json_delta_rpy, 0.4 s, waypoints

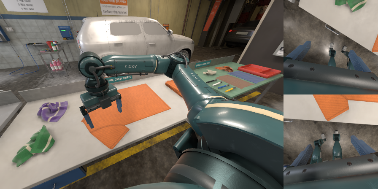R 393 -136 1112, 0 0 -100, 0 -100 0, 110. L 514 269 1098, 0 0 -100, 0 -100 0, 110. Base. Head -42 35. Camera 94 -58 1410, 61 -55 -57, -67 -74 0

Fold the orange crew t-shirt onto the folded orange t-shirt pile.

{"right": {"position": {"x": 0.8, "y": -0.7, "z": -0.1}, "rotation": {"roll": 0.1, "pitch": 0.0, "yaw": 0.0}}, "left": {"position": {"x": 0.3, "y": -0.7, "z": 0.2}, "rotation": {"roll": 0.1, "pitch": 0.0, "yaw": 0.0}}, "base": {"forward": 32.8, "left": -66.2, "turn_left": -6.1}}
